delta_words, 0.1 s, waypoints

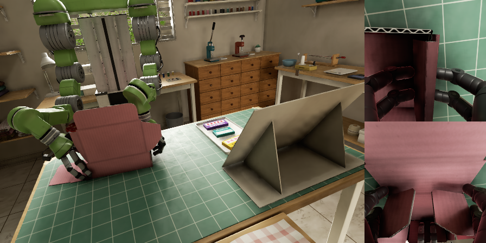R -384 430 637, 56 82 12, -20 0 98, 112, tips 18 -63 144, 18 65 145, -18 80 144, -18 -80 144. L -167 440 684, 2 100 1, 98 -2 21, 25, tips 18 19 130, 18 -22 130, -18 -22 131, -18 19 130. Base. Camera 453, -4 41 91, 100 9 0

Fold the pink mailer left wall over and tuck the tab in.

R down 5 away 1 ccw 1 close 15t501509501i500493503m500496502r500502501 L near 1 tipnear 1 open 1t501501500i500501500m500499501r500501500 B500500500
